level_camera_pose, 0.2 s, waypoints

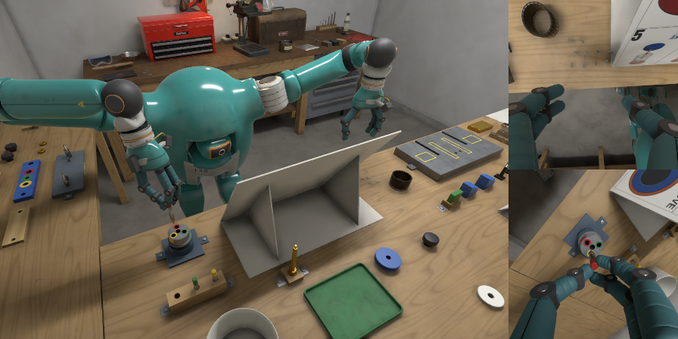R -206 444 448, 17 97 -17, 94 -22 -27, 0, tips 0 -8 145, 12 11 147, -12 2 144. L 316 444 740, -1 100 1, -94 -1 -33, 74, tips 0 46 145, 12 -45 146, -12 -45 146. Base. Camera 603, -1 62 78, 100 1 0
R448611362517597483594478473000t500500500i500500500m500500500 L579611435499600501406499467074t500500500i500500500m500500500 B500500500

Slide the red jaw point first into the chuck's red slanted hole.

R448614364518597483593478472000t500509496i500488495m500498499
